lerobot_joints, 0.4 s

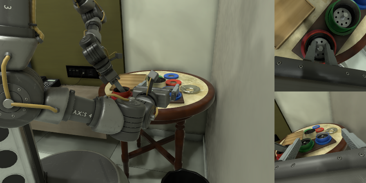R joints -18 4 2 89 -47 17 -10, 395 -105 269, 72 69 0, 69 -72 0, 110. L joints 43 26 -124 110 20 -80 -81, 327 128 182, 50 -2 -87, -4 -100 0, 23. Torso joints 663. Base. Camera 56 -697 532, 36 85 -38, 91 -40 -4
{"right_j1.pos": -18.0, "right_j2.pos": 4.5, "right_j3.pos": 2.2, "right_j4.pos": 89.3, "right_j5.pos": -46.7, "right_j6.pos": 16.7, "right_j7.pos": -9.9, "right_grip.pos": 100, "left_j1.pos": 43.2, "left_j2.pos": 25.7, "left_j3.pos": -123.9, "left_j4.pos": 110.4, "left_j5.pos": 19.5, "left_j6.pos": -80.1, "left_j7.pos": -80.9, "left_grip.pos": 21, "t1.pos": 663.0, "forward.pos": 0.0, "left.pos": 0.0, "turn_left.pos": 0.0}

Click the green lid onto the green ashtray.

{"right_j1.pos": -18.0, "right_j2.pos": 4.5, "right_j3.pos": 2.2, "right_j4.pos": 89.3, "right_j5.pos": -46.7, "right_j6.pos": 16.7, "right_j7.pos": -9.9, "right_grip.pos": 100, "left_j1.pos": 44.7, "left_j2.pos": 27.7, "left_j3.pos": -121.7, "left_j4.pos": 117.2, "left_j5.pos": 18.5, "left_j6.pos": -85.0, "left_j7.pos": -82.2, "left_grip.pos": 21, "t1.pos": 663.3, "forward.pos": 0.0, "left.pos": 0.0, "turn_left.pos": 0.0}
